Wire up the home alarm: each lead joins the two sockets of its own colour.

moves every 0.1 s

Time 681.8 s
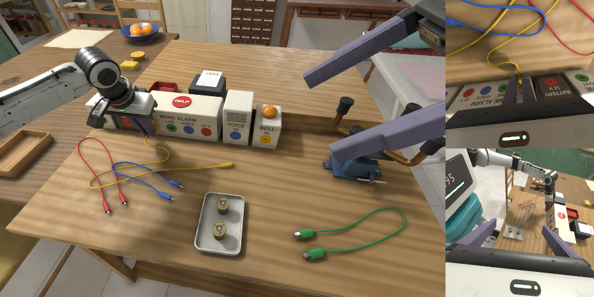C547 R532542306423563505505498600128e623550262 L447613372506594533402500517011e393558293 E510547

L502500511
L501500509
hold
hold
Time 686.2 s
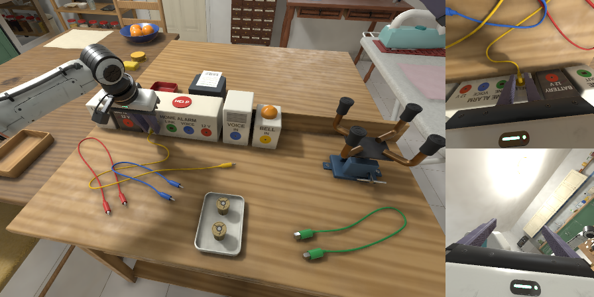C547 R534485302413451511464577553128e632556243 L448613376506594534401500517025e396558295 E510547

R534493548462504522500e506503482
R534507552460504521500e505501483
R533522553458505520500e505500482
R532538553455505518500
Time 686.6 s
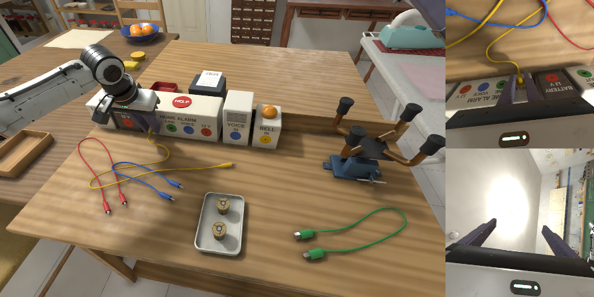C547 R551490327434447554438578500128e634556236 L448613376506594534401500517025e396558295 E510547

R533548551455507515500
R536550545459511511500
R539550536463513508500e504494488
R540551527465514507500
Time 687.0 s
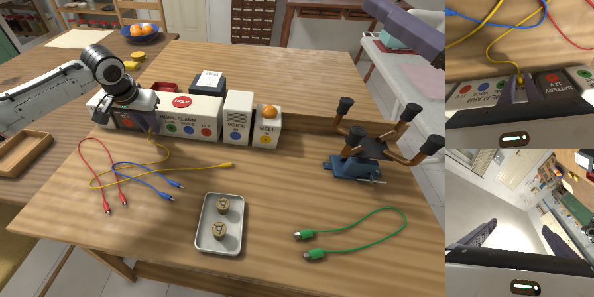C547 R567512345452481586423556469128e636553229 L448613376506594534401500517025e396558295 E510547

R540553517466514506500
R538554507467514506500
R536554497468514506500e502493492
R534553488469513506500e501495493
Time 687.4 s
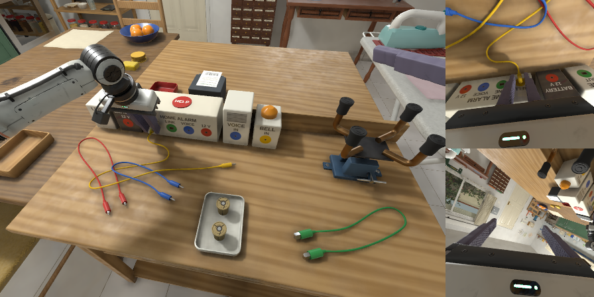C547 R583536347471523593412531465128e638550225 L448613376506594534401500517025e396558295 E510547

R531551481470513505500
R528547475471513504500
R525543469473512503500
R523538465474511503500e501496495
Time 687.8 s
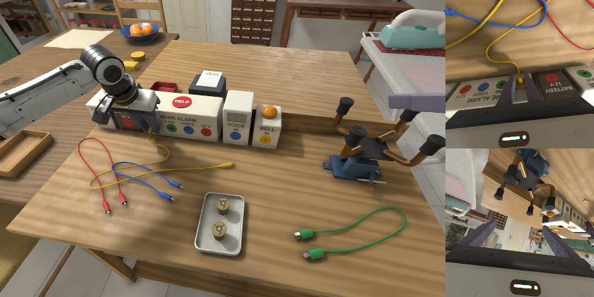C547 R594553337483555582405513472128e639546221 L448613376506594534401500517025e396558295 E510547

R521533463476510502500
R518529463478509501500
R516523463480509501500
R513519464481508501500
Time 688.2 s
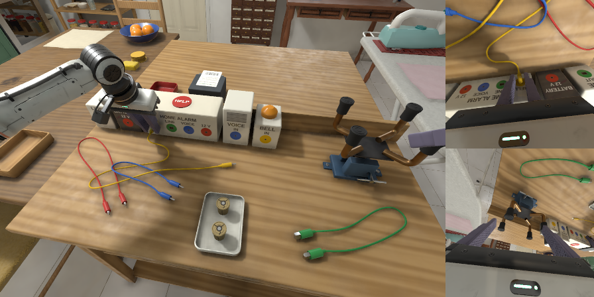C547 R603567319493581559401502485128e639543218 L448613376506594534401500517025e396558295 E510547

R512515466483507500500
R510512469486506500500
R508509472488505500500
R507506477489504500500
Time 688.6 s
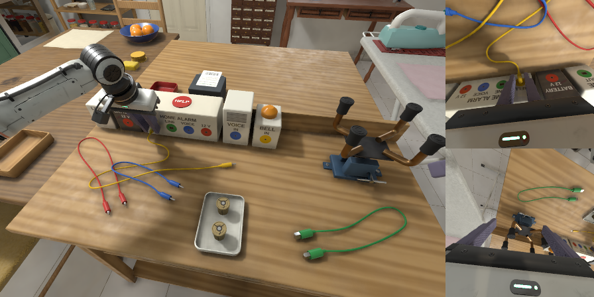C547 R607572306497591542400500493128e639541216 L448613376506594534401500517025e396558295 E510547

R505504482492503499500
R503504487494502499500
R502502491496501500500
R501501496498501500500
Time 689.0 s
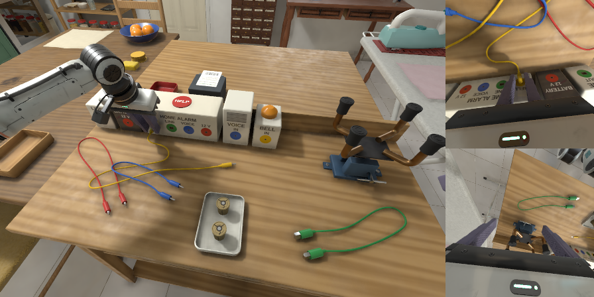C547 R608573300498594534400500496128e639540216 L448613376506594534401500517025e396558295 E510547

hold
hold
hold
L500493496
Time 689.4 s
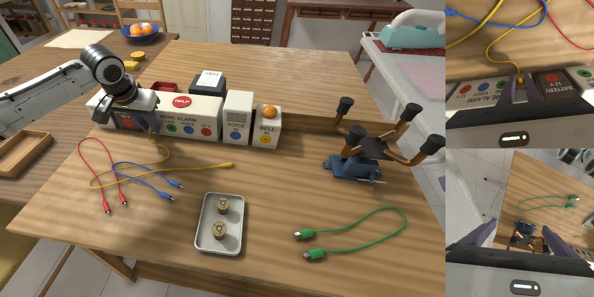C547 R608573300499594534400500496128e639540216 L448613375506594534401500517025e396558295 E510547

L500485492500501500500
L502477484500509500500
L509473477499517500500e487487493
L524480475499523500500e494490498
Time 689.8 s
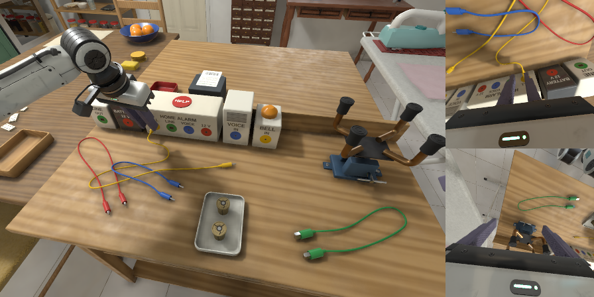C547 R608573300499594534400500496128e639540216 L451602368512594533406500534025e392554293 E510547

L540490476499528500500
L549497478499529500500
L550499479500527500500
L550501479500527500500
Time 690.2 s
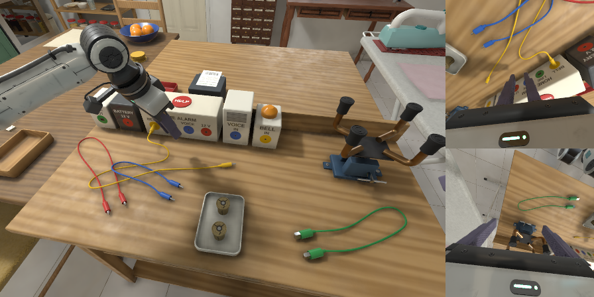C547 R608573300499594534400500496128e639541216 L469601359522594526425500566025e396554297 E510547

L549501480500527500503
L548502480499527500500
L547505480499526500500
L545512482500526500500e527504513
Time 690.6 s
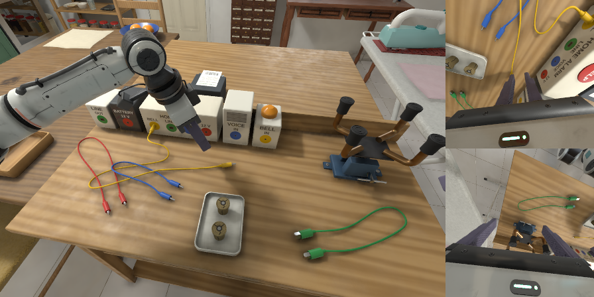C547 R608573300499594534400500496128e639541216 L493603349531594512462500593028e407557303 E510547

L539519486500524500500
L525519493500516500500
L512516498500509499500
L504509500
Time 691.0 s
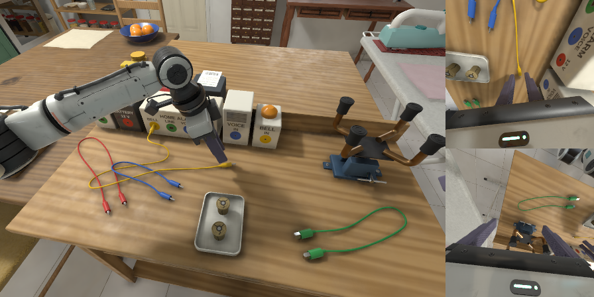C547 R608573300499594534400500496128e639541216 L502610346533594506483500599028e415560306 E510547

L500504500500501500500
hold
hold
L501504500500499500497
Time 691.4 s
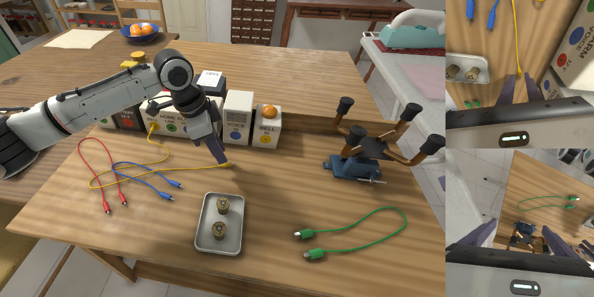C547 R608573300499594534400500496128e639541216 L502611346533594505484500599028e416560306 E510547

L503510500
L505518500
L506521501
L506518501
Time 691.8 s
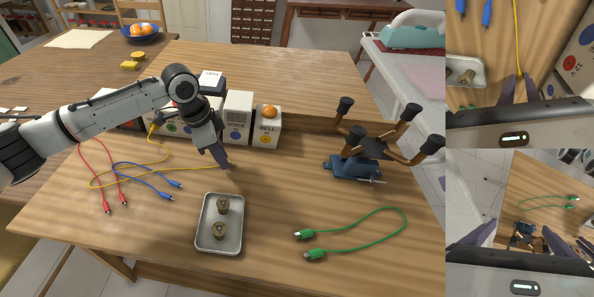C547 R608573300499594534400500496128e639541216 L504617346533594505483500599025e417563306 E510547

L504511501
L502505501
L500502500
hold
L500500500500500500486
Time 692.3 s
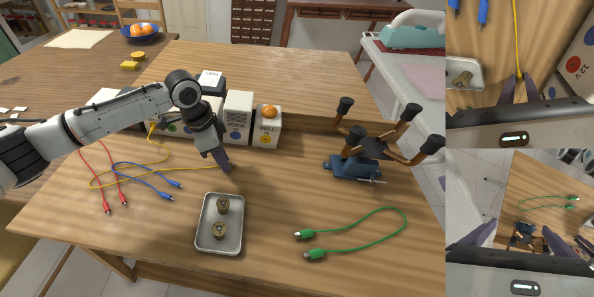C547 R608573300499594534400500496128e639541216 L505621347533594505483500599025e418564306 E510547

hold
hold
hold
hold
hold
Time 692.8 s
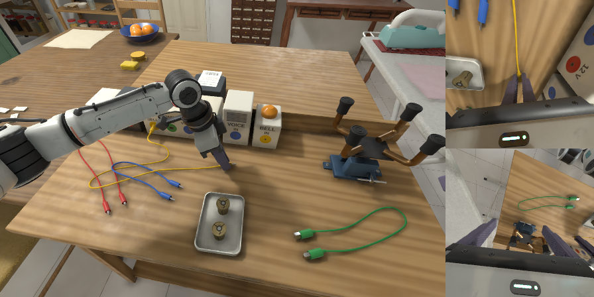C547 R608573300499594534400500496128e639541216 L505621347533594505483500599012e418564306 E510547

hold
L500503500
L500505500
L500505500
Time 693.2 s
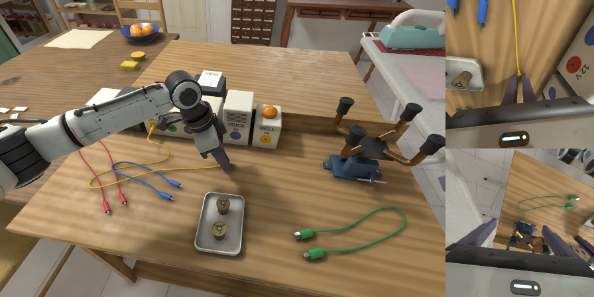C547 R608573300499594534400500496128e639541216 L505621347533594506483500599012e419565306 E510547

hold
hold
L499496500500499500494
L500487500500496500494
L502473501500486500494
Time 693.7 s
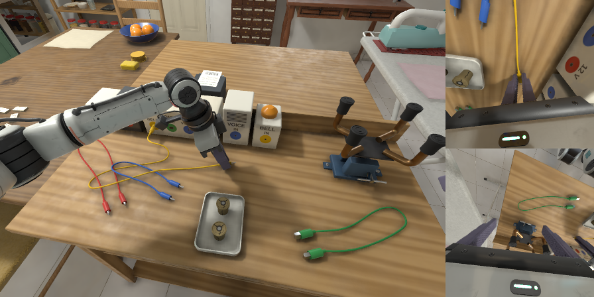C547 R608573300499594534400500496128e639540216 L505619347533594506481500598012e418564306 E510547

L504467501500477500500
L512472501500472500500
L523482499500470500500
L531489497500469500500
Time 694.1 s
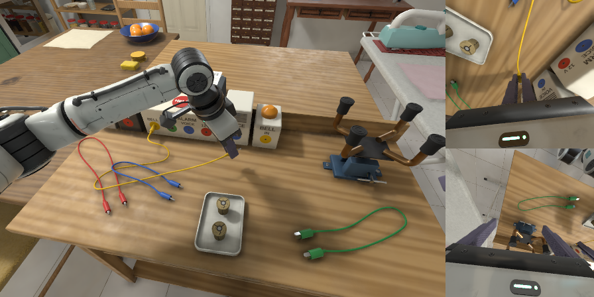C547 R608573300499594534400500496128e639541216 L511607347528594519444500583011e424561309 E510547

L534494496500469500500e541496509
L535498498500468500500e547495507
L534503501500469500500
L529509508500470499500
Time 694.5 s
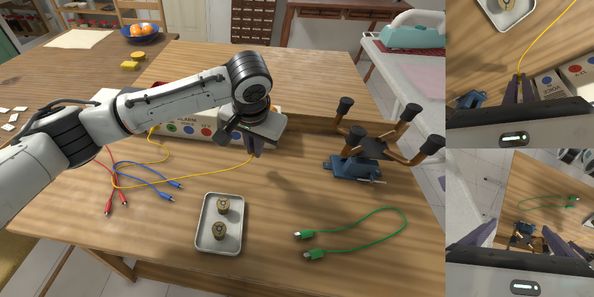C547 R608573300499594534400500496128e639541216 L526607346515595529412500548011e444559312 E510547

L522514514501472499500
L513515515501480499500
L506513513501488499500
L501508508
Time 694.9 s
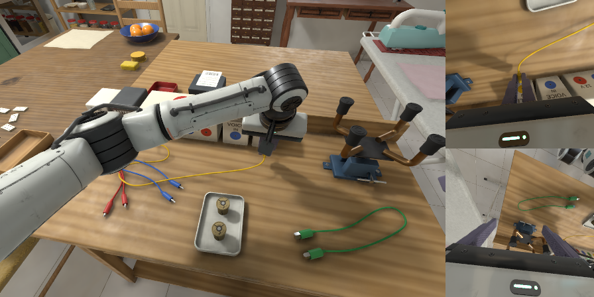C547 R608573300499594534400500496128e639541216 L532612352506594533402500518011e457561310 E510547

L499503503500499500500
hold
hold
L502499505
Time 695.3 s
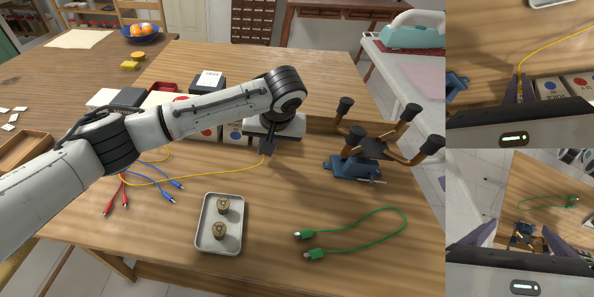C547 R608573300499594534400500496128e639540216 L532613353506594533402500517011e457561310 E510547

L503499511
L503500513500499500500
L502500513
L502499511
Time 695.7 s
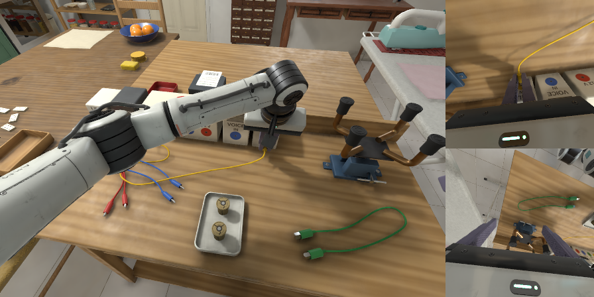C547 R608573300499594534400500496128e639540216 L533613358505594533401500517011e460559310 E510547

L502499508
L501500506
hold
hold
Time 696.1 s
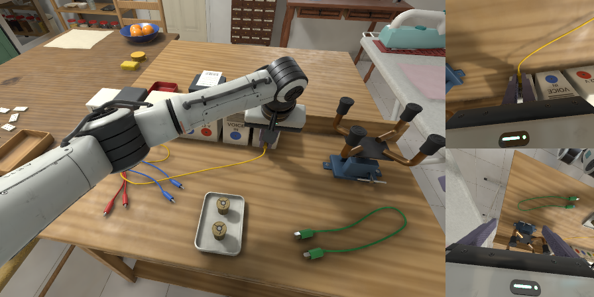C547 R608573300499594534400500496128e639541216 L534613360505595532401500517011e461559310 E510547

L501500507
L502500511
L502500512
L502500511
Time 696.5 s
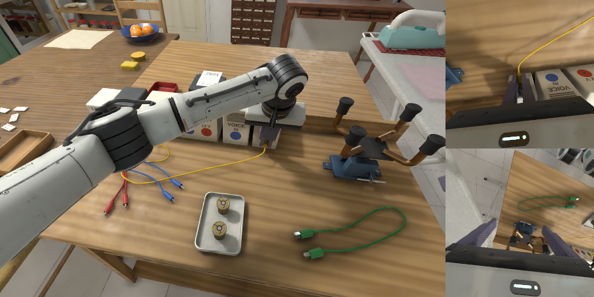C547 R608573300499594534400500496128e639541216 L534613362505595531401500517011e463558310 E510547

hold
hold
hold
L501500507
L501500504
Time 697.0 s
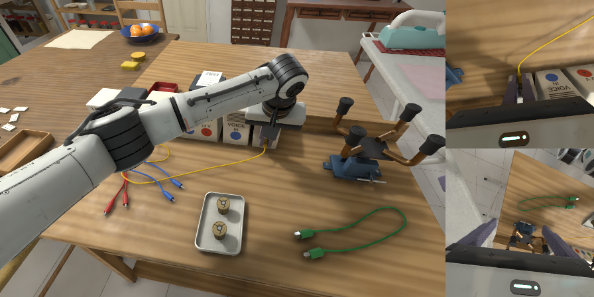C547 R608573300499594534400500496128e639541216 L534613362505595531401499517011e463558310 E510547

L500500502
L500500499
hold
hold
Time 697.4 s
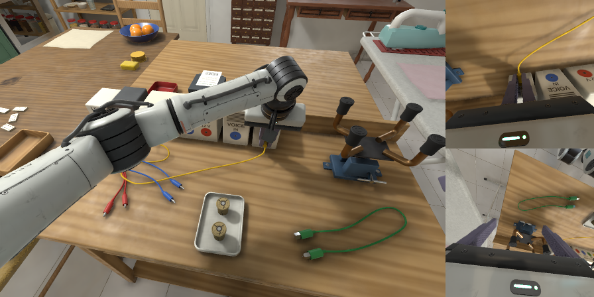C547 R608573300499594534400500496128e639540216 L534613361505594533401500517011e462558309 E510547

hold
L500500499500500500514
hold
hold
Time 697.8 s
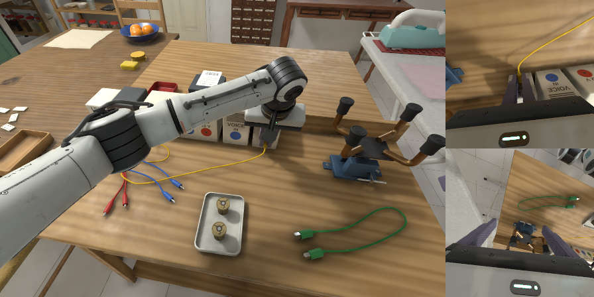C547 R608573300499594534400500496128e639540216 L534613361505594533401500517011e462558309 E510547

hold
hold
hold
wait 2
L499492496
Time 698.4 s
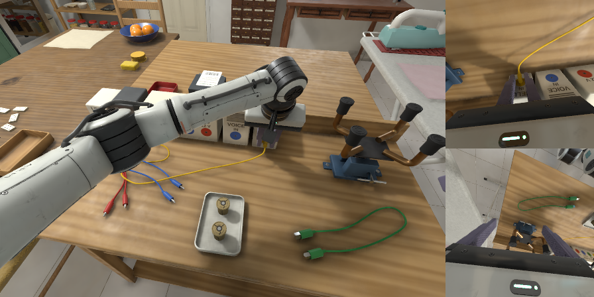C547 R608573300499594534400500496128e639540216 L534613361505594533401500517025e461559309 E510547

L498484491500503500500
L494476485500512500500e481491507
L488474480499522500500
L477481481499528500500
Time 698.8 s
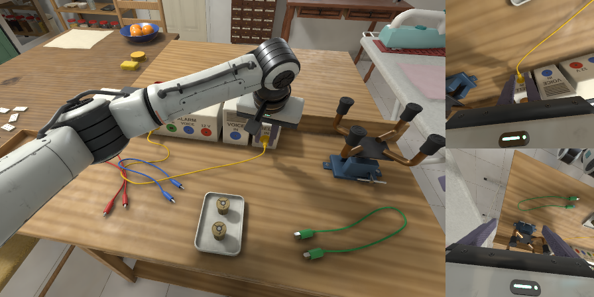C547 R608573300499594534400500496128e639540216 L530603354513594531408500539025e453556312 E510547

L468491484499532501500
L461497486499533501500
L458499488499533501500
L456500488498533501500
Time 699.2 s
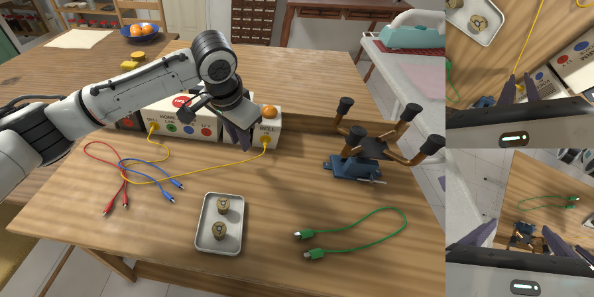C547 R608573300499594534400500496128e639540216 L513601348525595521437499578025e430558311 E510547

L456501487498533501500
L456500488499533501500
L456501488500533501500
L455501488500533501500
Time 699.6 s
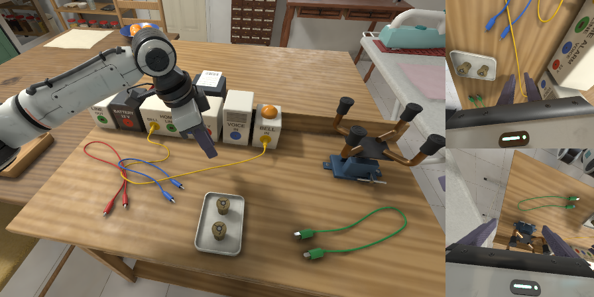C547 R608573300499594534400500496128e639540216 L493601342531595506482499598025e411558305 E510547

L455501487499533501500
L456502487499533501500
L458504488500533501500
L464511488500532502500
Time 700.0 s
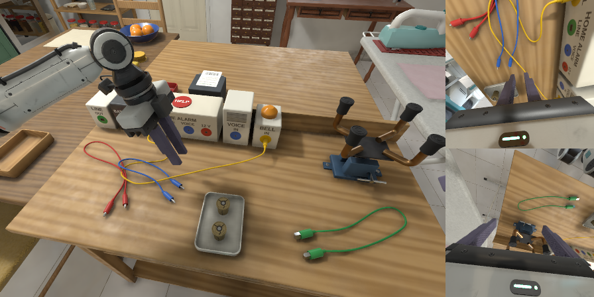C547 R608573300499594534400500496128e639540216 L474602337529595491531500595025e399556298 E510547

L472518488500530502500e490499493
L485520491500522501500
L497517495500513500500
L502511497500507500500
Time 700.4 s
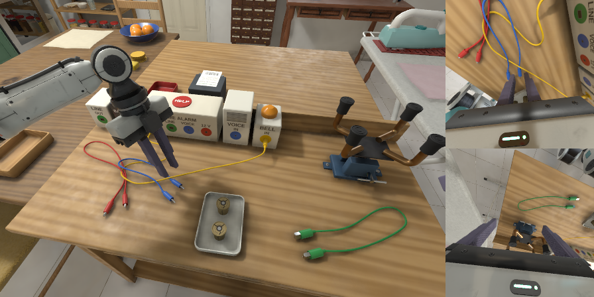C547 R608573300499594534400500496128e639541216 L469610333524595483557500582025e396557296 E510547

L501504499
hold
hold
L505505497500499500500
L510511493
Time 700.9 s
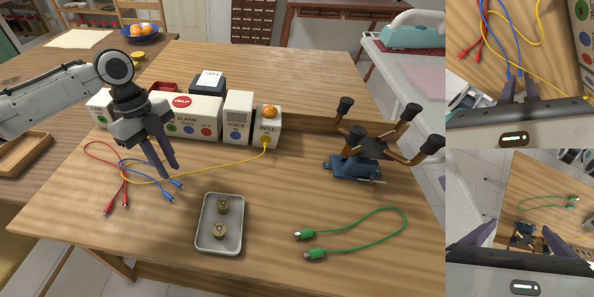C547 R608573300499594534400500496128e639541216 L470611332524595483558500582025e397558296 E510547

L513518491501499500500
L513521491
L507519495500499500500
L500513500
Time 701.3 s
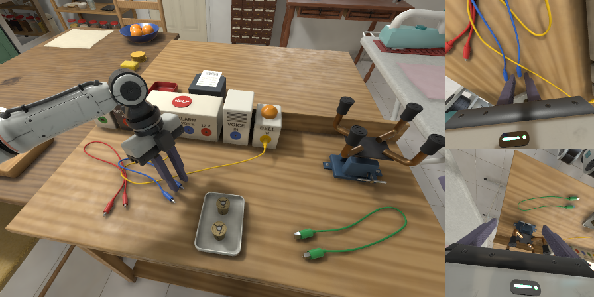C547 R608573300499594534400500496128e639541216 L475619329524596484557500582025e398562296 E510547

L494506504
L492500505
L495498504
L498499502
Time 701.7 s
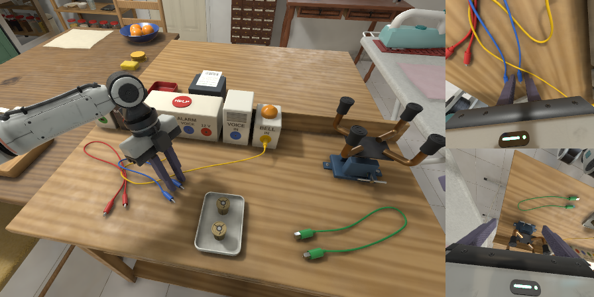C547 R608573300499594534400500496128e639541216 L473621331524596483556500583025e397562295 E510547

hold
L500500500500500500486
hold
hold
hold
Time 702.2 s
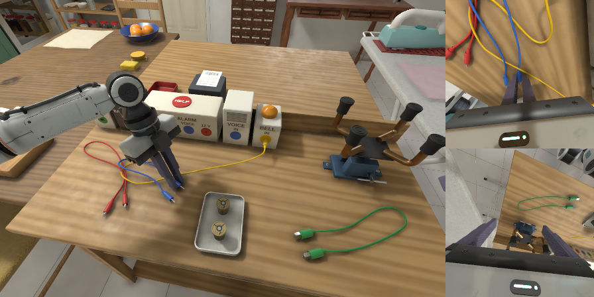C547 R608573300499594534400500496128e639541216 L472621331524596483557500582012e397562295 E510547

hold
L500503500
L500506500
hold
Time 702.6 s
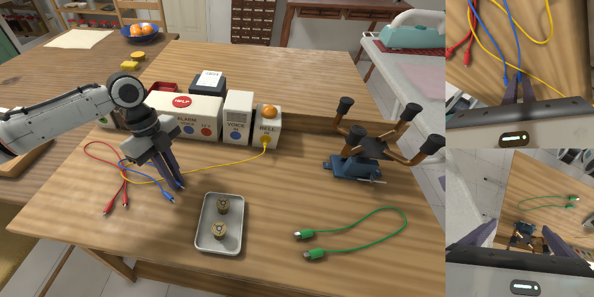C547 R608573300499594534400500496128e639541216 L472621331525596484557500583012e397562295 E510547

hold
L500496500500499501494
L500487500500495500494
L502474501500485500494
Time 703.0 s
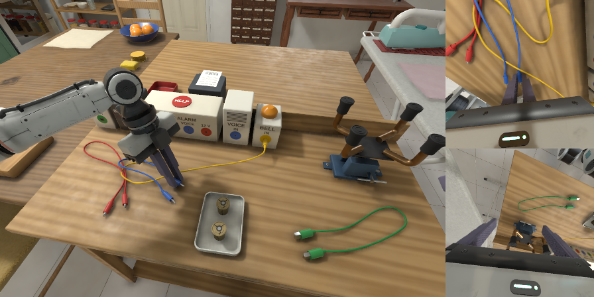C547 R608573300499594534400500496128e639540216 L472617331525596485551500586012e397561295 E510547

L504467501500476500500
L511470500500471500500
L519476498500469500500
L526481496499468500500
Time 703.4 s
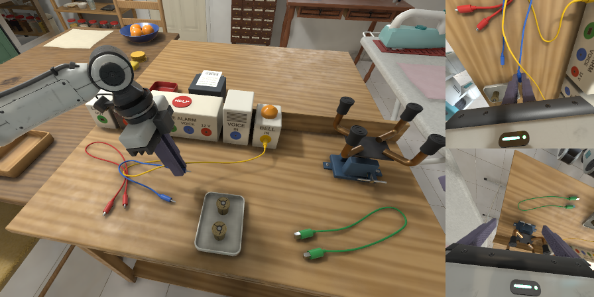C547 R608573300499594534400500496128e639541216 L477606331528596496515500599011e395558295 E510547

L530485496499468499500e513496511
L531488499500469499500
L530490502500469500500
L529492508500468500500
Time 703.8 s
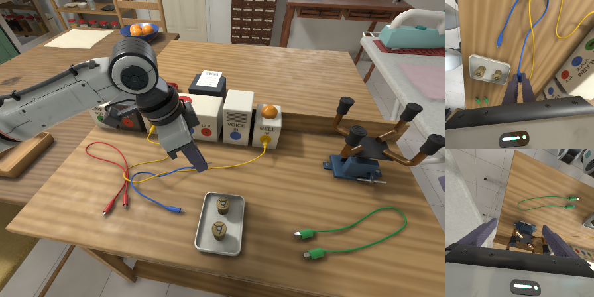C547 R608573300499594534400500496128e639541216 L492600331527596511462500593011e403557301 E510547

L528494514500468499500
L526496520500468499500
L524498524500468500500
L522500528500468500500
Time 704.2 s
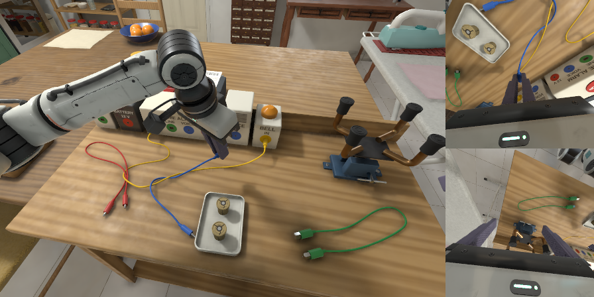C547 R608573300499594534400500496128e639541216 L502599339520596521427500569011e419557308 E510547

L520503530500469500500
L517509532501469499500
L514515532501471499500
L508516525501479500500
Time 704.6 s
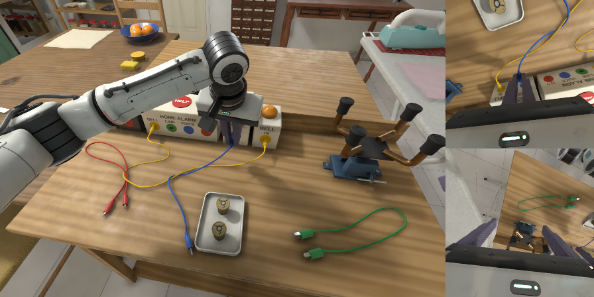C547 R608573300499594534400500496128e639541216 L510603354507596528403500525011e434558312 E510547

L503513517501487500500
L500508508
L500503502500499499500
hold
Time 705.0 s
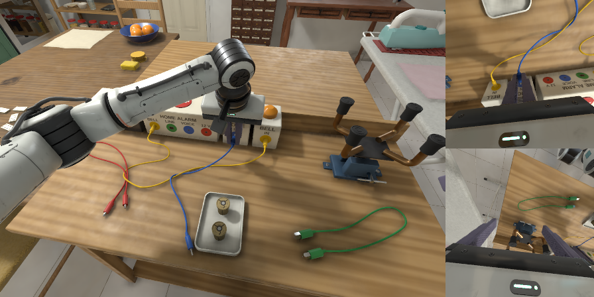C547 R608573300499594534400500496128e639541216 L510606357505596529402500518011e438559312 E510547

hold
L501500506
L502501512
L502509510500499500500
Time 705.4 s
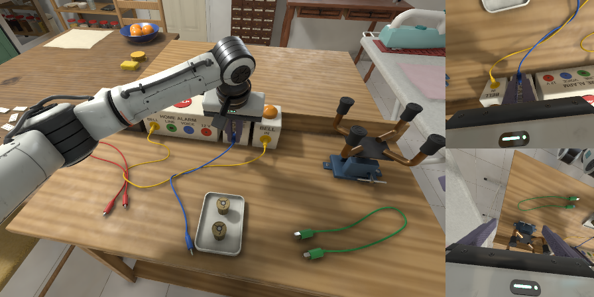C547 R608573300499594534400500496128e639541216 L511607360506596529402501517011e439558312 E510547

L501517506
L501517506
L501511508
L501505508
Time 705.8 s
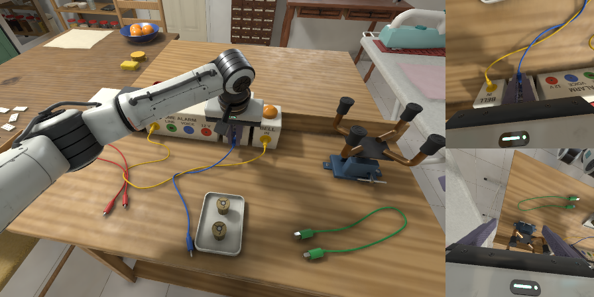C547 R608573300499594534400500496128e639541216 L511613362505596528401500517011e441561311 E510547

L502501508e504495502
L501500506
hold
hold
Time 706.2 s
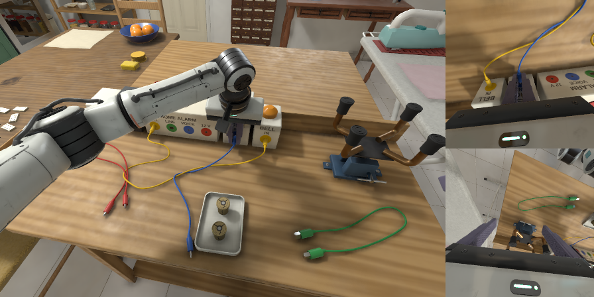C547 R608573300499594534400500496128e639541216 L512613364505596528401500517011e442559312 E510547

L501500507
L502500511
L502500512501500500500
L502500511
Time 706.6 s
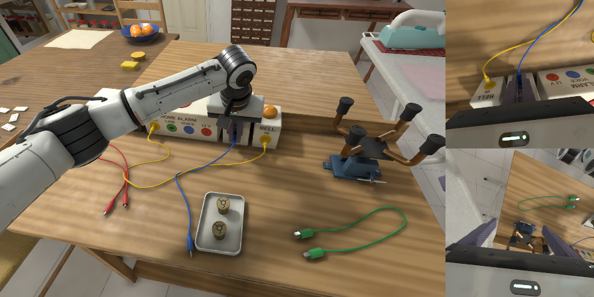C547 R608573300499594534400500496128e639541216 L512613366504596527401500517011e444559312 E510547

hold
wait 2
L501500506
L501500504
L500500501
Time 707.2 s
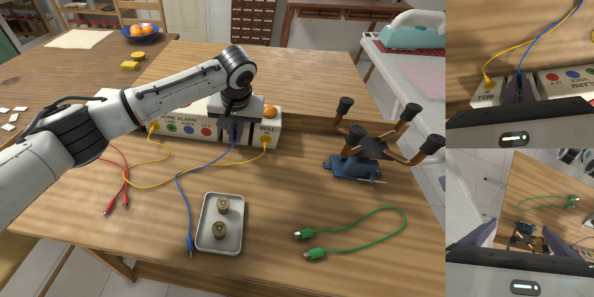C547 R608573300499594534400500496128e639541216 L512613366504596527401500517011e443559312 E510547

L500500499
hold
hold
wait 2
L500500499500500500514
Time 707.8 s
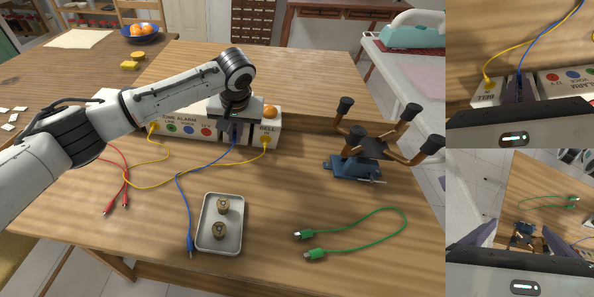C547 R608573300499594534400500496128e639541216 L512613365505596529401500517011e442559312 E510547

hold
hold
hold
hold
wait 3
